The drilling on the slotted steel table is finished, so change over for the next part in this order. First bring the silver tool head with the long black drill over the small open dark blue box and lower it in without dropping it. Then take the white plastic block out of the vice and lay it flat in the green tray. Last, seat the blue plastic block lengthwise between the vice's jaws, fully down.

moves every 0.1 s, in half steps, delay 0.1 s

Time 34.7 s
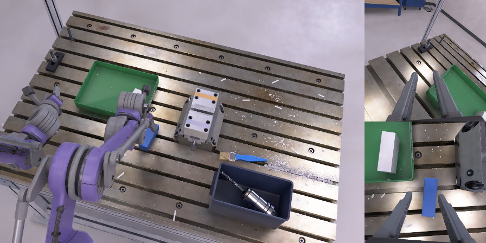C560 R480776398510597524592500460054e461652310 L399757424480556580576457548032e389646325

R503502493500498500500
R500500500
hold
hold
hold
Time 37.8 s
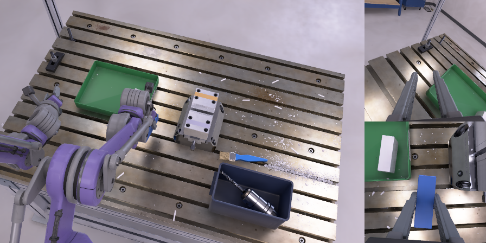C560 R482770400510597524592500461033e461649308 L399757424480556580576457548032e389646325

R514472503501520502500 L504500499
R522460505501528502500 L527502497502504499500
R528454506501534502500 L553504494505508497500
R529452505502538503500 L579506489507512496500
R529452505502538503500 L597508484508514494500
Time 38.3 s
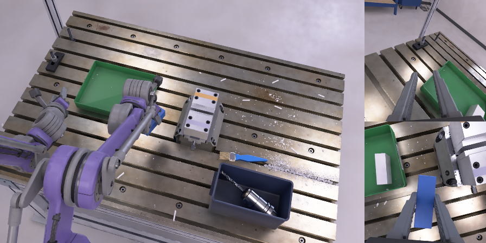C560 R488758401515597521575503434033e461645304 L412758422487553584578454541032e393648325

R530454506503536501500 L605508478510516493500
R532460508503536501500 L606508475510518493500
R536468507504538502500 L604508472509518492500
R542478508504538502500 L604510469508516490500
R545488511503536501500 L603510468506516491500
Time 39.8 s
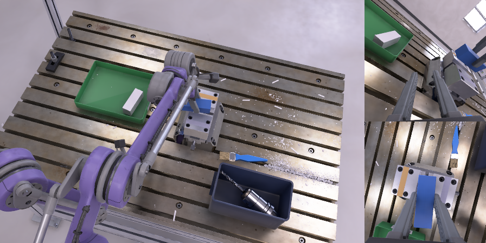C560 R526751409527596506479511403033e474662311 L495769387541533585571430493032e427670310

R530530506502520499500 L592526451503518491500
R515524504 L591532459502518492500
R504512502 L585536473502516492500
R498506497 L564534496501512494500
R497502495 L543530515501506497500
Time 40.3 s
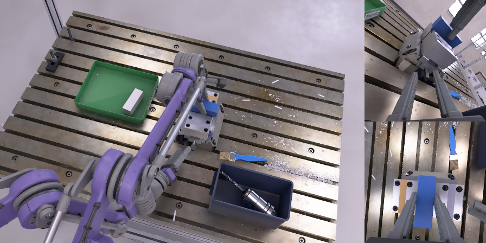C560 R529756409528596505474512404033e476668313 L517778381554528579565426482032e434684306

R498500497497500499500 L527520526
R499500498494500502500 L519514526
R500502500488500503500 L514508522
R500504500486500504500 L510504515500500500468
R500506500488500503500 L506502508
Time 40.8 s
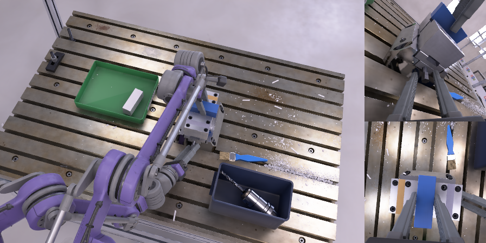C560 R529757409526597496473503404033e476675316 L522781387554528579565426482032e434691308

R500506500492500503500
R500508500496500501500
R500508500
R498504501
hold
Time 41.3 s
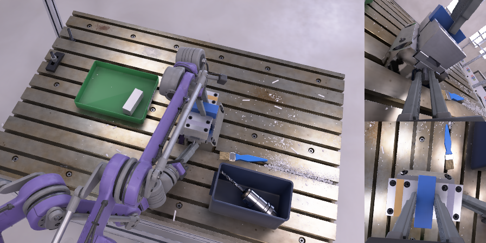C560 R529758409525597493473500404033e477683317 L522781387554528579565426482014e434691308

hold
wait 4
R500502500500500500509
hold
hold
hold
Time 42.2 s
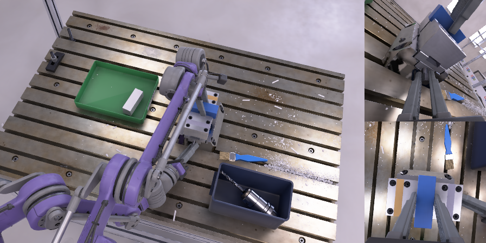C560 R529758409525597493473500404034e477683317 L522781387554528579565426482014e434691308

hold
L499498498503500515500
L499498498508500531500
L499498498510500537500
R500502500500500500509 L497498499511500538500
L497498499510500541500
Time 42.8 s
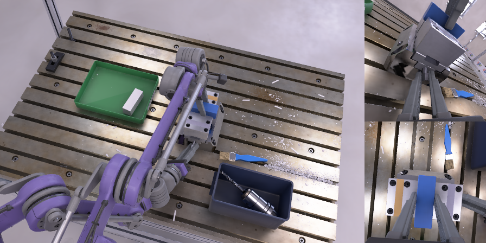C560 R529758409525597493473500404034e477683317 L521781387547535581579443478014e435689306

L497498499512500543500
L496496498512500540500
L496496498511500538500
L498496497510500537500
L498496497509500532500
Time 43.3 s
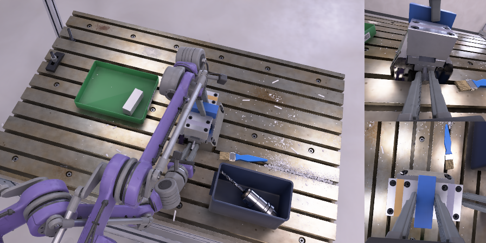C560 R529758409525597493473500404034e477683317 L521781387533542585594480474014e437689303

L498496497509500532500
L498496497509500528500
hold
L499496496501500497500
hold
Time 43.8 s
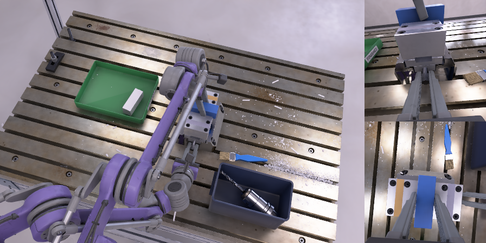C560 R529759409525597493473500404034e477683317 L520781387525543587596500473014e438691302

hold
R500502500500500500512
hold
hold
R500500500
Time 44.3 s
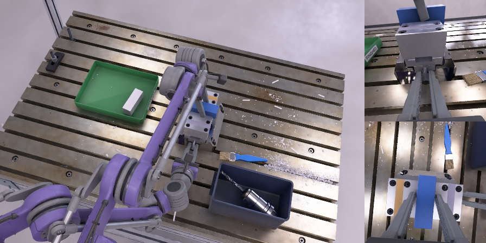C560 R529759409525596493473500404046e477684318 L521781387525542587596498473014e438691302

hold
hold
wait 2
R499498498
hold
hold
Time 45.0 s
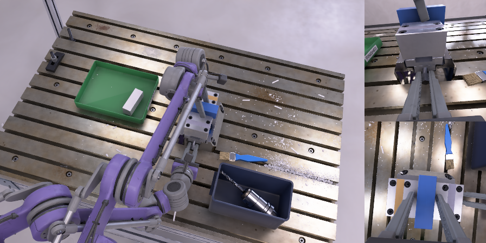C560 R529759409525597493473500404046e477684317 L520781387525542587596498473014e438691302

L499496496500500500518
hold
hold
hold
hold
hold
